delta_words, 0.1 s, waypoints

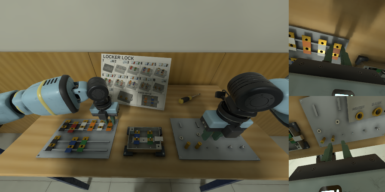R 242 342 175, 0 100 0, 100 0 1, 29. L -173 417 291, 0 100 0, 100 0 0, 23. Base. Head 0 40. Camera 445, 0 64 77, 100 0 0

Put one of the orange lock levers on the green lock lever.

R down 1 tipaway 0 L right 11 up 38 near 10 cw 1 close 8 B500500500 E502502
